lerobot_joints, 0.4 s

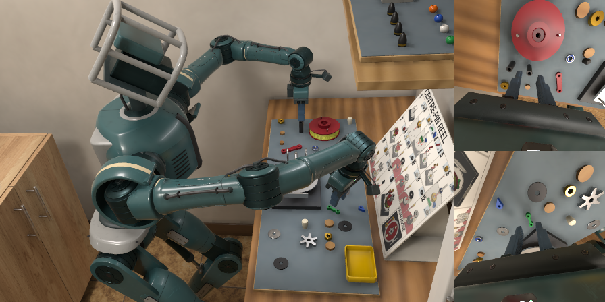R joints 102 6 -113 57 -53 80 -98, 534 -11 69, -20 16 -97, -62 -78 0, 27. L joints 91 72 -86 103 92 -95 31, 432 380 87, 0 -1 -100, -1 -100 1, 30. Torso joints 292. Base. Camera 452 -965 976, -17 78 -60, 99 13 -11
{"right_j1.pos": 101.7, "right_j2.pos": 6.0, "right_j3.pos": -113.2, "right_j4.pos": 56.5, "right_j5.pos": -53.1, "right_j6.pos": 80.4, "right_j7.pos": -98.1, "right_grip.pos": 25, "left_j1.pos": 90.9, "left_j2.pos": 71.8, "left_j3.pos": -85.9, "left_j4.pos": 102.6, "left_j5.pos": 91.8, "left_j6.pos": -94.7, "left_j7.pos": 30.5, "left_grip.pos": 28, "t1.pos": 291.8, "forward.pos": 0.0, "left.pos": 0.0, "turn_left.pos": 0.0}

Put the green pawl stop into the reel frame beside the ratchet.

{"right_j1.pos": 101.4, "right_j2.pos": 6.7, "right_j3.pos": -113.7, "right_j4.pos": 57.1, "right_j5.pos": -53.7, "right_j6.pos": 79.0, "right_j7.pos": -96.9, "right_grip.pos": 25, "left_j1.pos": 90.9, "left_j2.pos": 71.8, "left_j3.pos": -85.9, "left_j4.pos": 102.5, "left_j5.pos": 91.8, "left_j6.pos": -94.7, "left_j7.pos": 30.5, "left_grip.pos": 28, "t1.pos": 291.8, "forward.pos": -0.2, "left.pos": -0.2, "turn_left.pos": 0.0}
